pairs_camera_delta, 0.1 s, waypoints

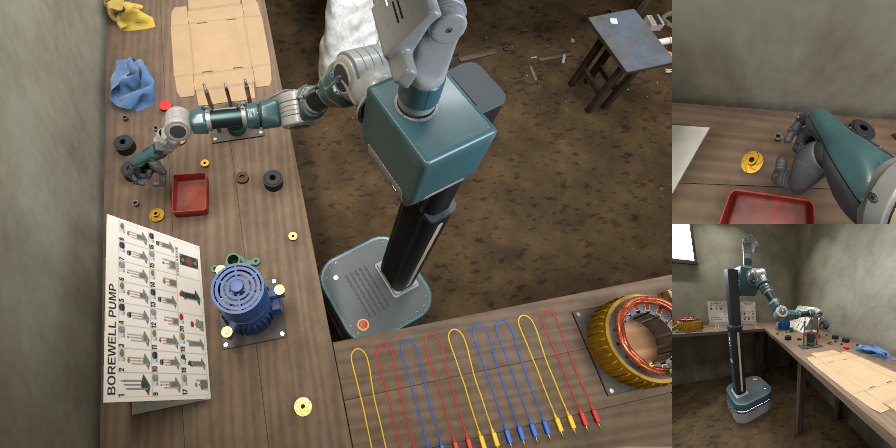R -538 -107 1323, -6 82 56, -100 -8 2, 11, tips 17 28 106, 18 66 108, 6 44 74, -10 41 66, -21 39 60. Base. Camera 2036, 3 -43 -90

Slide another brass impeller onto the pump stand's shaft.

position x=+1 y=+42 z=+13 rotation rx=+0.1 ry=-0.1 rz=+0.4 grip=-1 thumb thumb_x=+0 thumb_y=+0 thumb_z=+0 index index_x=+0 index_y=+0 index_z=+0 middle middle_x=+0 middle_y=+0 middle_z=+0 ring ring_x=+0 ring_y=+0 ring_z=+0 little little_x=+0 little_y=+0 little_z=+0 | base forward=+0 left=+0 turn_left=+0.0
